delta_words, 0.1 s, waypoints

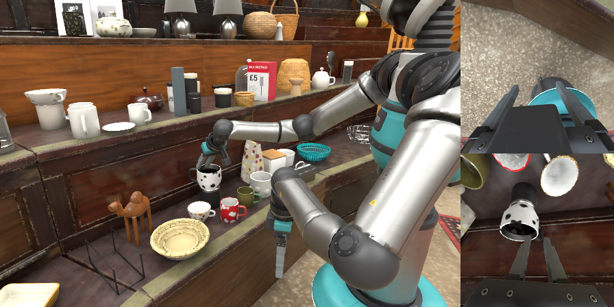R -111 426 1006, -38 77 51, -84 -6 -53, 26. L 127 520 587, 0 100 0, 25 0 97, 80. Camera 631, 0 35 94, 100 1 0

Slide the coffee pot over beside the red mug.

R left 17 down 32 away 22 tipaway 1 tipleft 1 L right 0
